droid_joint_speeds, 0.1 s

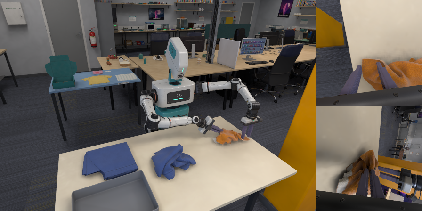R joints 83 14 -97 103 -126 25 -58, 425 219 825, 20 85 -48, 12 47 88, 7. L joints 114 55 -123 82 -74 79 -158, 513 390 790, 0 0 -100, 0 -100 0, 47. Torso joints 204. Base. Camera 1303 -677 1635, -82 35 -46, 39 92 1

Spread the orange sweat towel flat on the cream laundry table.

[0.00, 0.00, 0.00, 0.00, 0.00, 0.00, 0.00, 0.94, -0.04, 0.00, 0.00, 0.00, -0.02, -0.04, 0.00, 0.63, 0.000, 0.000, 0.000, 0.00]
